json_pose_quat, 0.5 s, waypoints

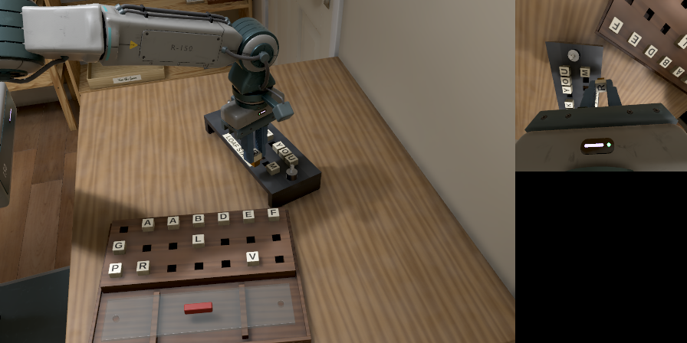R 644 -230 105, -1 0 -100, -93 -38 1, 19. Camera 448 -896 697, 21 70 -68, 95 -31 -2
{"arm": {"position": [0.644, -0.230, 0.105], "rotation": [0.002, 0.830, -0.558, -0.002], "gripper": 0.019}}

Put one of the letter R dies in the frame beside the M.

{"arm": {"position": [0.675, -0.206, 0.097], "rotation": [0.002, 0.780, -0.626, -0.002], "gripper": 0.009}}
